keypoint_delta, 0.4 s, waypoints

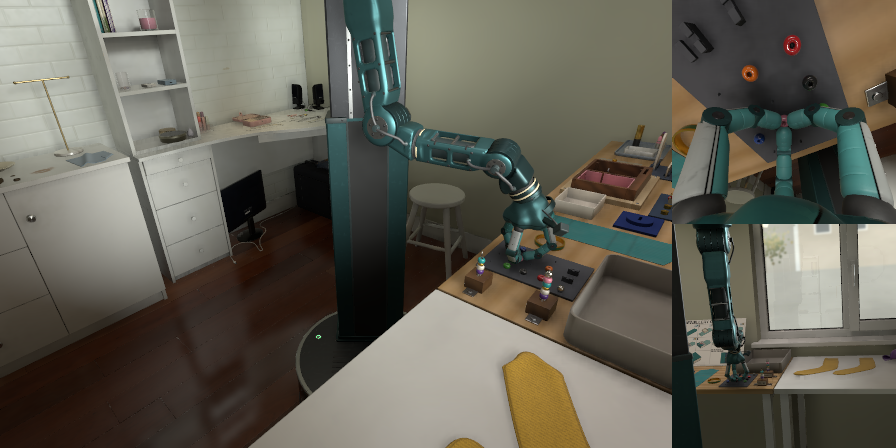R 389 490 749, 0 100 0, -97 0 26, 9, tips 0 -12 136, 11 7 136, -11 6 136. Base. Camera 501, -2 45 89, 100 5 0

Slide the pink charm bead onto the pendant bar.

R486453491491500502509500498t500504497i493496495m507496495 B500500500
